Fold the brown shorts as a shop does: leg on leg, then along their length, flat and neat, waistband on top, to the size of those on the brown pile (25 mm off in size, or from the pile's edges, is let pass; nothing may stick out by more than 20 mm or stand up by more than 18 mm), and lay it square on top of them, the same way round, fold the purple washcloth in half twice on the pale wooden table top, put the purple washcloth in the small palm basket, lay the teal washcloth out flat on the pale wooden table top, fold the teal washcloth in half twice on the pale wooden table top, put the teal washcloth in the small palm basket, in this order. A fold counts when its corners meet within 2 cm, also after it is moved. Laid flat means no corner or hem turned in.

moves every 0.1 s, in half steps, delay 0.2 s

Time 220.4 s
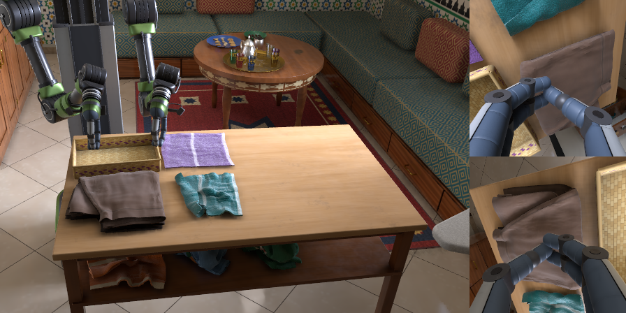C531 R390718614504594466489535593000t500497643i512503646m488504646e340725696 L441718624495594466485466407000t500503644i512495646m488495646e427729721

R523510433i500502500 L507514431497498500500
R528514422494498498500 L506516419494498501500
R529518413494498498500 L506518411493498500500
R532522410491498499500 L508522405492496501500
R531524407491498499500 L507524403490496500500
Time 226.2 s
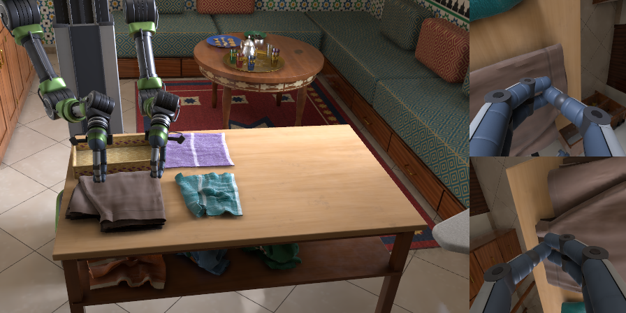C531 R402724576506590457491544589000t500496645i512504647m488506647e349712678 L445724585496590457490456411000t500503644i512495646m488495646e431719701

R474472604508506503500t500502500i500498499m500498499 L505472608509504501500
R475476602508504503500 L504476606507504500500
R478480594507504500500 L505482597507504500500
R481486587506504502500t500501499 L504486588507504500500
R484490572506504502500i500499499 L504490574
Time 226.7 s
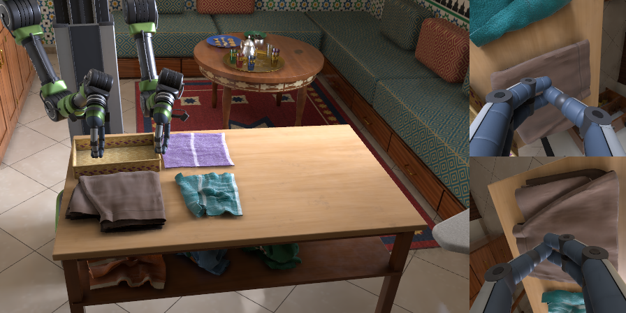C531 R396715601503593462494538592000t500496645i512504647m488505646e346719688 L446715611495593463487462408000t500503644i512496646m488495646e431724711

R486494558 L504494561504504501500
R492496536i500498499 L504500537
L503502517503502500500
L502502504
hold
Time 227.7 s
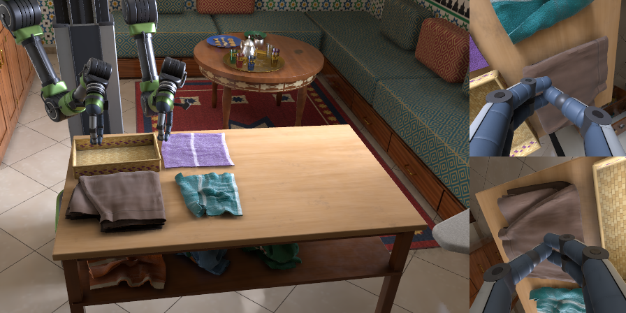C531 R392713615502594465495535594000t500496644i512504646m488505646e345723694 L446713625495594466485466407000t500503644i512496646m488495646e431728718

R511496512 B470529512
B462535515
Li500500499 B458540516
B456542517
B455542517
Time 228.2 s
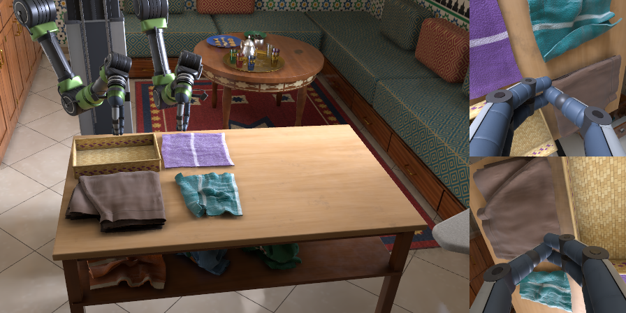C531 R409713635503594465491535593000t500496644i512504646m488505646e356723710 L462713648496594466489466407000t500503644i512496646m488495646e441728738

B457541517
B461538516
B466533514
B473526511
Lt500501500 B482518507
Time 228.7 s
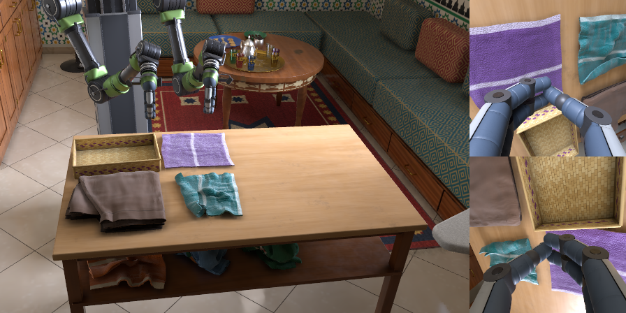C531 R432713668505594465485535593000t500496644i512504646m488505646e375723739 L484713684498594466495466406000t500503644i512495646m488495646e458728772

B491509503
hold
hold
hold
hold
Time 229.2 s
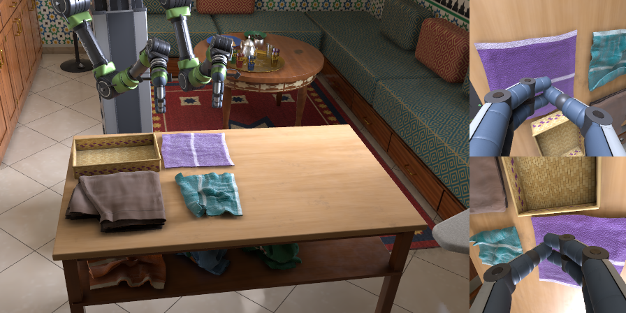C531 R438713676506594466484535592000t500496644i512504646m488505646e381723750 L490713694499594466496466406000t500503644i512495645m488495646e463728785

hold
hold
hold
hold
hold
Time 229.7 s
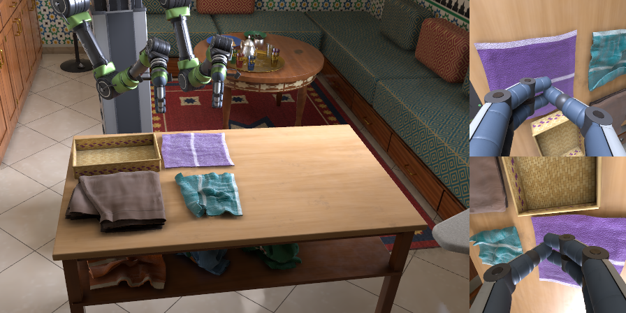C531 R438713677506594466484535592000t500496644i512504646m488505646e381723750 L490713694499594466496466406000t500503644i512495645m488495646e463728785

hold
hold
R506506495502500501500t500498500i500501500m500501500 L506506492502498501500t500503501i500497501m500498500
R511512484504500501500t500488502i500511501m500510501 L512514476504498501500t500513502i500488502m500489501
R516520470507500500500t500479501i500518500m500518500 L518522461507498500500t500523502i500479502m500481501
R519526462509500501500t500479501i500521500m500519500 L521526449507496500500t500522501i500480501m500480501
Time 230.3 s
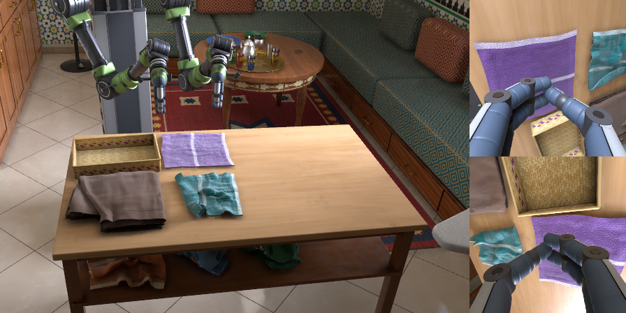C531 R438713676506594466484535592000t500496644i512504646m488505646e381723750 L490713693499594466497466406000t500504644i512495646m488495646e463728784

R521532456510500502500i500515500m500514500 L524532441510494500500m500486500
R523538453512502501500i500508500 L526536438512494501500
R524544451513502502500 L526544435514494500500t500502500
R526548450513500502500 L527548434514494500500
R524550451515500503500 L526552435514492500500
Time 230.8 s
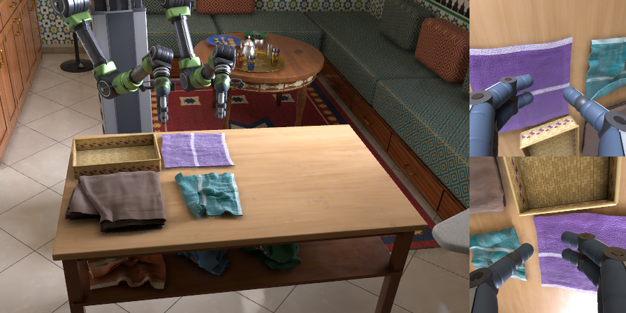C531 R441718669505596472483528594033t500474645i512524647m488524646e384719744 L494718683499596472500472404035t500527645i512474647m488475647e466723776

R523554453516500501500 L525554440514492500500t500499500i500501499
R520558458516502501500 L522558444514492500500
R518558464516502501500 L520558451516492499500
R515558472516502501500 L518558461516492499500
R513558475516500501500 L513558468514492500500
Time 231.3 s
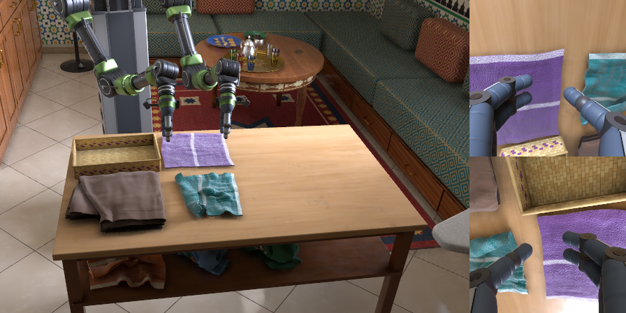C531 R447731657502599485484515598036t500473645i512526647m488526647e387713736 L500731667499599485506485401037t500528645i512474647m488474647e469716765

R511556481515500503500 L512556476514492500500
R508552486513500502500 L510552482514492500500
R506546492512500501500 L506546487512494501500
R505542496509500501500 L505542493510494500500
R504534498509502501500 L502534497507496500500
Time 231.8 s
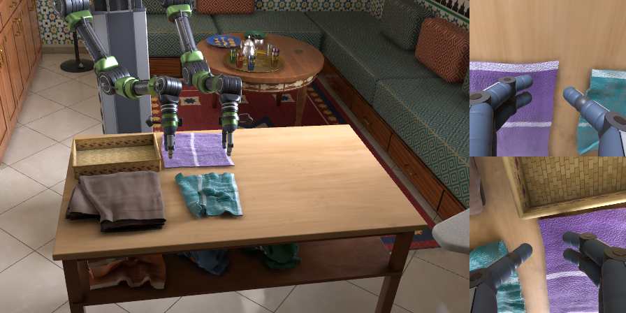C531 R449743651500600498484502599036t500473645i512526647m488526647e390708730 L503743660500600498512498401036t500527645i512474646m488474647e470709757

R503526500 L502528501506496499500
R503518500 L502518501
hold
R502504501
hold
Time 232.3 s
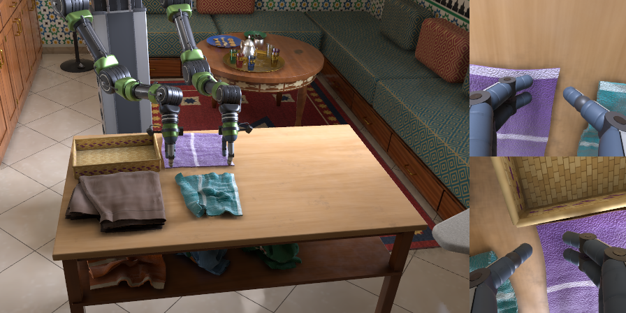C531 R450750650499600504485496599036t500473645i512526647m488526647e390706728 L503751659500600504515504401036t500527645i512474646m488474647e471707755

hold
R502502501502500501500
hold
R502500501 L500500503
hold
hold
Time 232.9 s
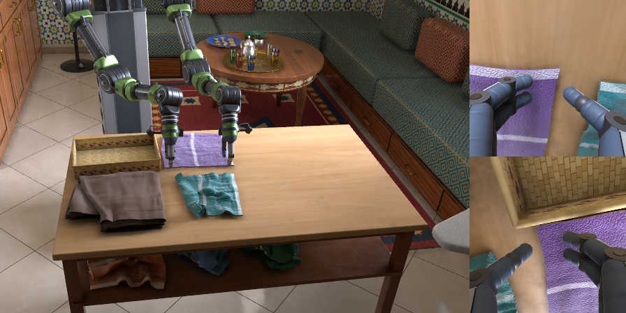C531 R450751650499600504485496599036t500473645i512526647m488526647e390705728 L503751659500600504516504401036t500527645i512474646m488474647e471707755

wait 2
R502506501 L503506502
R502512501 L502510504
R502518501 L502516504
R502520501 L500522503
R502522501 L500524503
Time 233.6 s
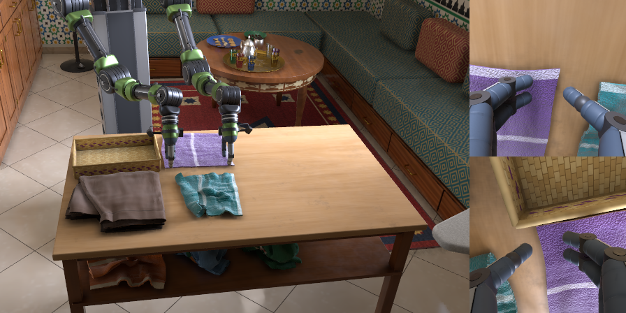C531 R449751650499600504485496599036t500473645i512526647m488526647e390705728 L503751659500600504516504401036t500527645i512474646m488474647e470707755

R502524501 L500524503
R502522501 L500520503
R502516501 L500516503
R502512501
Lm500501500
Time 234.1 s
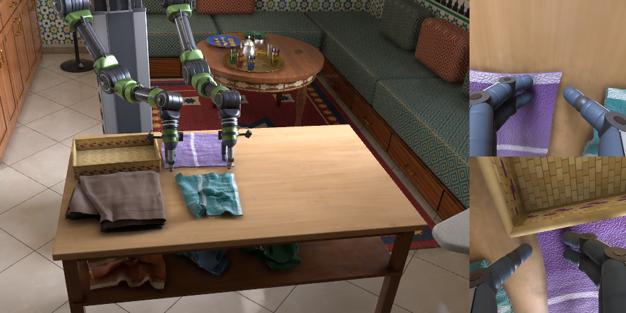C531 R449756650499600504485496599036t500473645i512526647m488526647e390706728 L503756659500600504516504401037t500527645i512474646m488473647e470707755

L502510501i500500501
hold
hold
R502510504t500504500i500496500m500496500 L502510504t500496500i500504500m500504500
R501510506i500495500m500495500 L500510507t500495500i500505500m500505500
R501510508t500505500 L501510508
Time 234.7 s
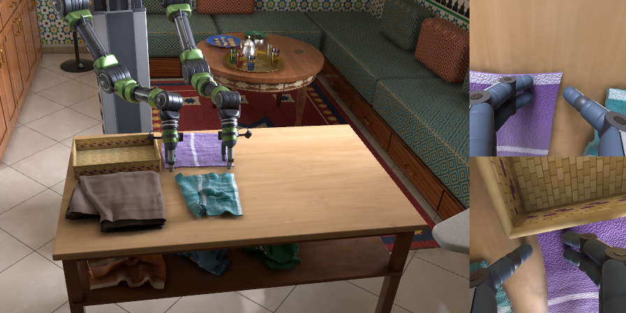C531 R449756650499600504485496599036t500473645i512526646m488526646e390705728 L503756659500600504515504401036t500527645i512474647m488474646e470707755

R501510508t500505500i500496500m500495500 L500510510t500495500i500505500m500505500
R501510508t500504500i500496500m500496500 L500510510t500495500i500505500m500504500
R501510508t500504500i500496500m500496500 L500510510t500495500m500504500
R501510508t500504500i500496500m500496500 L501510508t500495500i500504500m500504500
R501510508t500504500m500496500 L501510508t500495500i500504500m500504500
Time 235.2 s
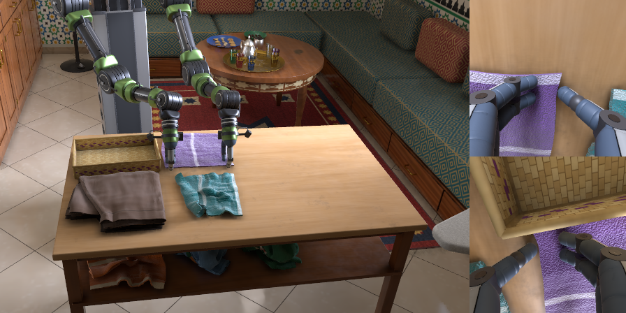C531 R449756652499600504485496599025t500479645i512521646m488520646e390706729 L503756660500600504515504401023t500520645i512480646m488479646e470708756

R501510508t500505500i500496500m500496500 L500510510t500495500i500504501
R500510510 L500510510t500495500i500504501m500504501
Rt500505500i500497501m500496501 L500510510t500495500i500504501
R501510508t500505500i500497501 L500510510t500495500i500504500m500503501
R500510510t500505500i500497501m500497501 L500510510t500494500i500505500m500504500
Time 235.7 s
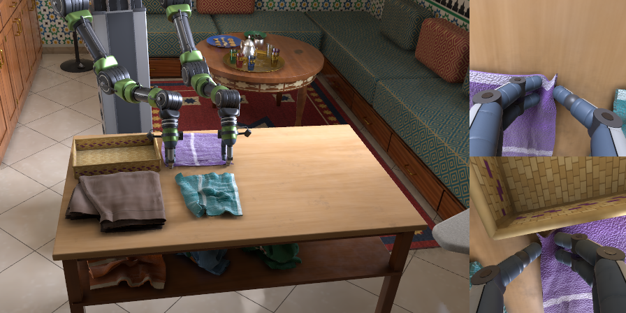C531 R449756653499600504485496599014t500484645i512516646m488515646e389707730 L503756662500600504516504401012t500514646i512485646m488484646e470709758

Rt500505500i500496501m500496501 L500510510t500494499i500505500m500504500
Rt500505500i500496501m500496501 Lt500494499m500504500
Rt500505500i500496501m500496501 Lt500494499i500504500m500504500
R500512503t500505500i500495500m500495500 Lt500494499i500504500m500504500
Rt500506500i500494500m500494500 Lt500499499i500505500m500504500
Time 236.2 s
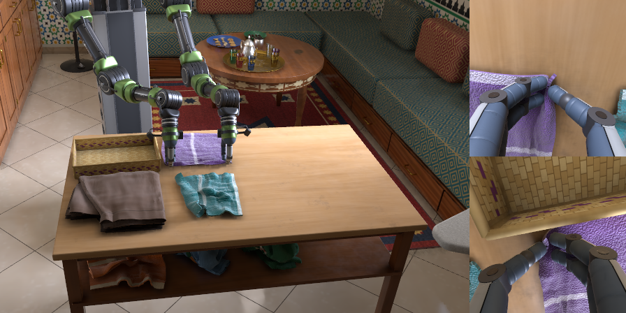C531 R449756654499600504485496599003t500490646i512510647m488510647e389708730 L502756663500600504516504401002t500509646i512491646m488489646e469711759

Rt500502499i500494500m500499500 Li500505500m500505500
Rt500505498i500497499m500497499 Lt500496499i500501500m500501500
Rt500509496i500494498m500494498 Lt500492497i500503498m500502498
R502514501t500512496i500493497m500493498 Lt500489496i500505498m500504498
Li500505498
Rt500510496
R500512503
R501504508497500500500m500493497 L501502508499500502500
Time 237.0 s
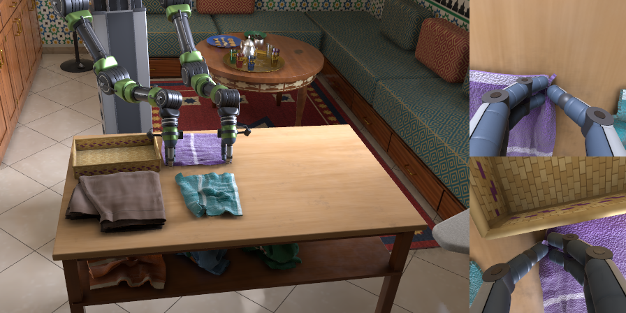C531 R449756654499600504485496599000t500492647i512508647m488508647e389708730 L502756663500600504516504401000t500508646i512492647m488490646e469711759

R500494514496500499500 L500492514496500502500
R498482523493500500500 L498480523494500501500
R497472529493500500500 L497470529491500499500
R496464534491500499500 L498462535491500499500m500505498
R496460537491500499500 L495462538491500499500
R496460541491500499500 L496460541491500499500
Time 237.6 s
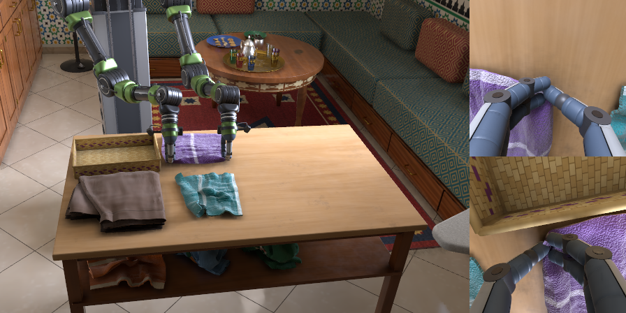C531 R449753657500600501485499599000t500493646i512508647m488507647e387712734 L502753666500600501516501401000t500504645i512495646m488491647e468714763

R496460544491500499500 L496462544491500499500
R494460547490500500500 L496462548491500499500
R494460550490500500500 L494462550491500499500
R495462553491500499500 L493462551491500499500
R495466553493500500500 L494466550493500500500
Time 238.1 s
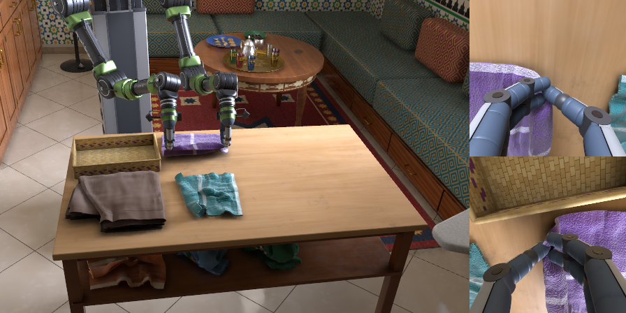C531 R447743666501600493485507599000t500493646i512507647m488507647e385717741 L501743675501600493516493401000t500504645i512495646m488491646e466721771

R496470548493500500500 L496470548493500500500
R495474543494500501500 L496474541
R498484528 L498484528497502500500
R500494514 L500494514
R502500504500500500500 L503502507500500500500
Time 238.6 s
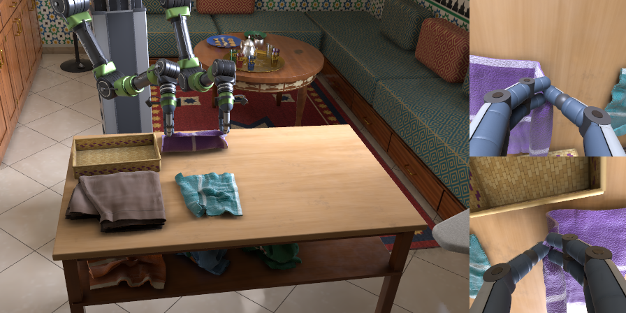C531 R445735677502599486485514598000t500493646i512507647m488507647e382721748 L499735685502599486516486402000t500504645i512495646m488491646e464725779

hold
hold
L502502501
hold
hold
R501502508497500500500 L501502508497500500500
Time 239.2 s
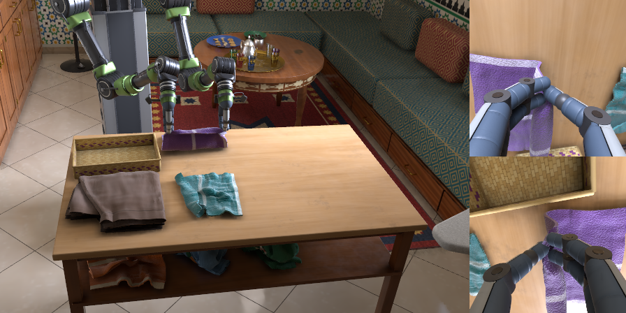C531 R445734678502599486485514598000t500493646i512507647m488507647e382721748 L499734687502599486515486402000t500504645i512495646m488491646e463726780

R500504514493500500500 L500502514493500500500
R499506522488500499500 L499504522488500499500
R497506525487500498500 L497506525487500498500
R498510530485500497500 L497510529485500497500
R498512530484500499500 L497512529485500497500
R497516532484500499500 L496516534484500499500
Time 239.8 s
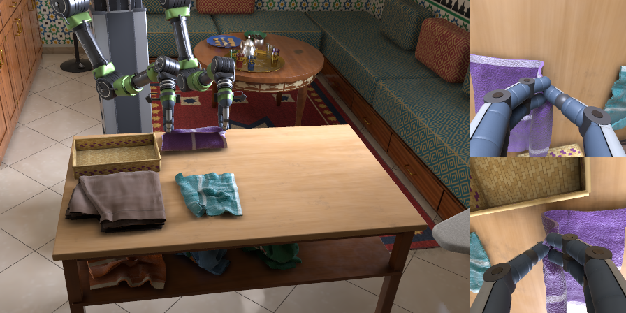C531 R445734681503598480485520597000t500493646i512507647m488507647e380724752 L498734689503598480515480403000t500504645i512495646m488491646e462728785

R496518534482500497500 L498518535482500497500
R496520537482500497500 L498522538482500497500
R497524539482500497500 L495524538482500497500
R497528539482500497500 L495528538482500497500
R495532538482500497500 L497530539482500497500
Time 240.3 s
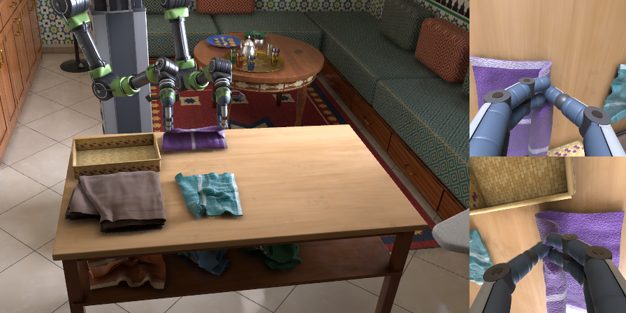C531 R443737688505594468486533593000t500493646i512507647m488507646e373729760 L497737696505594468515467407000t500504645i512495646m488491646e456733797

R495532538482500497500 L497532539482500497500
R495532538482500497500 L497534539482500497500
R498532535484500499500 L496534537484500499500
R499534533486500500500 L499534533486500500500
R498532530487500498500 L498532530487500498500
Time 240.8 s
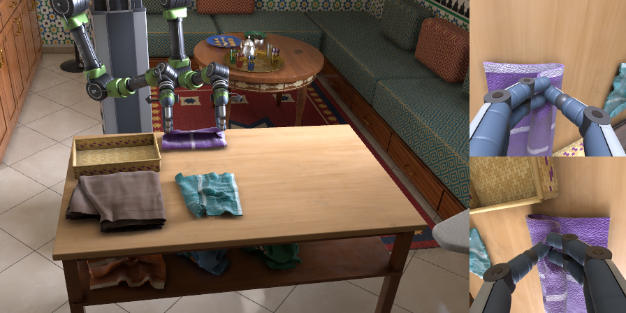C531 R442743696507589455486546588000t500493646i512507647m488507646e364732767 L495743704507589455514454412000t500504645i512495646m488491646e447736812

R498530528488500499500 L499532529490502498500
R497524525490500498500 L499526526490500498500
R499518522491500499500 L501520523491500499500
R498516520491500499500 L499518522491500499500
R499516522491500499500 L501518523491500499500
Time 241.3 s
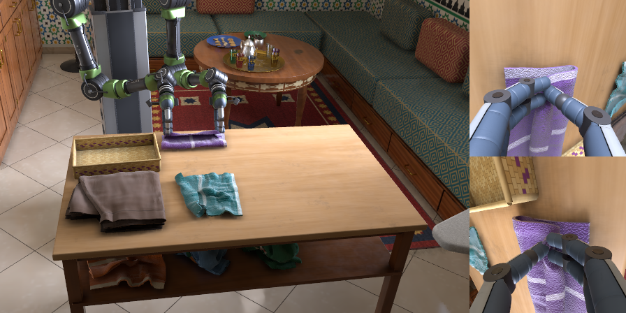C531 R441749702508584446487555583000t500493646i512507647m488507646e358734771 L494749710509584446513445417000t500503645i512495646m488491646e439736822

R499514522491500499500 L500518524491500499500
R499514519491500499500 L501516523491500499500
R500512514493500500500 L501512516
L503508510497500500500
hold
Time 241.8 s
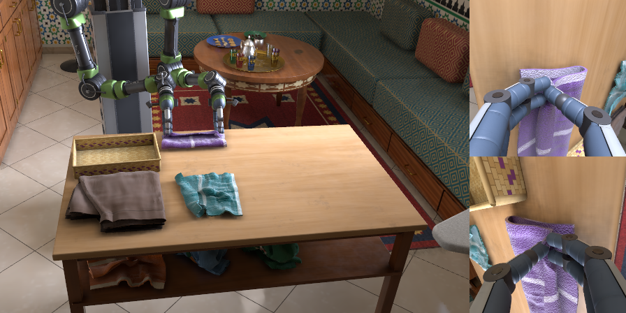C531 R441752707510580440488561579000t500493646i512507647m488507646e354735773 L494752715510579440512439422000t500503644i512495646m488491646e434735828

hold
hold
Rt500507496i500495498m500496498 Lt500497499i500502499m500504499
Rt500500498i500502499m500502500 Lt500505500i500496500m500498499
Rt500490499i500510500m500510500 Lt500514501i500489501m500492500
Rt500486500i500513500m500513501 Lt500517501i500486501m500489500
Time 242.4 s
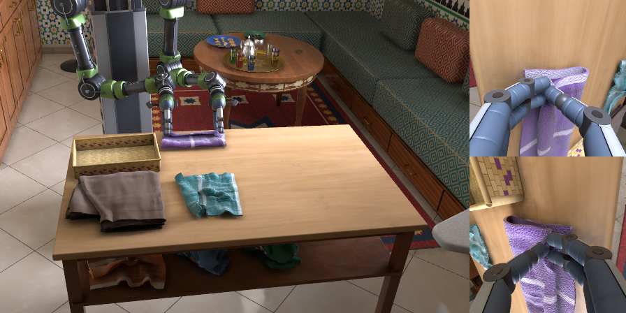C531 R440753707509579439488562578000t500493646i512507647m488507646e354735774 L494752715510579439512438422000t500503645i512495646m488491646e433735828

Rt500486500i500512500m500512500
Rt500493500i500507500m500507500
Ri500503500
hold
hold
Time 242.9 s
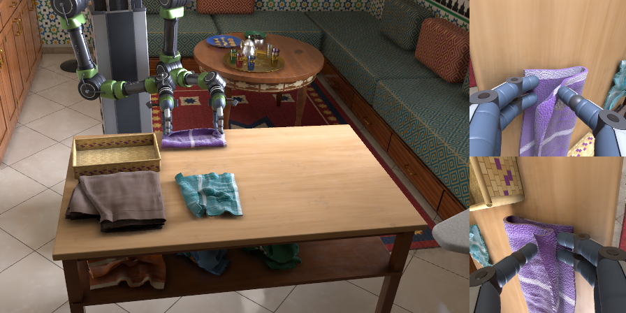C531 R440753707509579439488562578024t500479645i512520646m488519646e354735774 L494752715510579439512438422023t500521646i512481647m488481646e433735828

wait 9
L502506504
L502508504
hold
hold
hold
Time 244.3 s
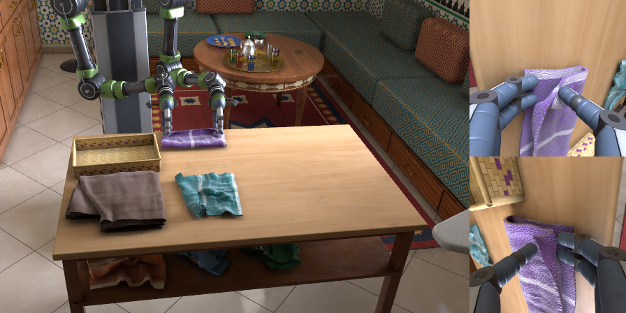C531 R440753707509579439488562578024t500479645i512520646m488520646e354735774 L494753715510579439512438422024t500521646i512480647m488480646e433735828

R500496503502500501500t500492500i500508500m500508500 L503496502t500507500i500492500m500493500
R500488503t500484500i500516500m500517500 L503490502503502500500t500515500i500484500m500484500
R502482501504500501500t500483500i500517500m500517500 L502482501504504501500t500517500i500482500m500482500
R502480501507500500500 L500482500509504501500m500487500
R503480500513502502500m500506500 L498480499512506501500
R503480500518502503500 L498482499517506500500
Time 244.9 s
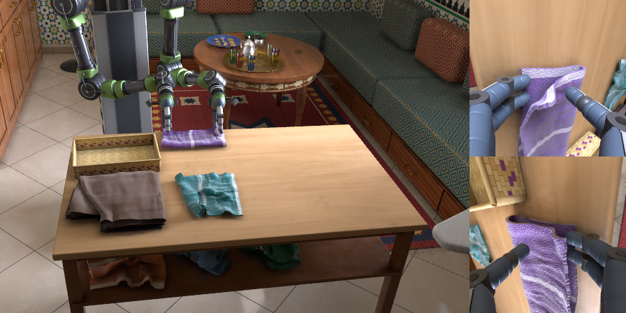C531 R440751707509579440488561578049t500466646i512532647m488532647e354735773 L493751715509579440511439421047t500533646i512468647m488468647e434735828

R501482498522502503500 L496484499523508499500i500499500
R501484498525500503500 L494486498527510500500
R501486496529500503500 L493488495532514500500
R501490496534502504500 L493490495533514501500
R501494496537502506500 L492494494536514501500
